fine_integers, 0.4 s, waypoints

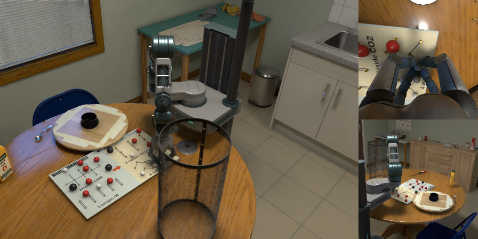R 377 96 32, 0 0 -100, 68 73 0, 19, tips 0 -19 156, 19 0 156, 0 20 156, -19 0 156. Base. Camera 1195 873 1135, -61 -51 -60, -67 74 5
37659,9605,3232,-11541,-29205,-11,1948,0,-1887,15590,1936,0,15601,0,1961,15595,-1869,0,15590,0,0,0

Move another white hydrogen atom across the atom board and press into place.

37862,9666,5178,-11546,-29220,-21,2055,0,-1817,15562,2036,0,15601,0,1980,15604,-1973,0,15569,6,0,-1
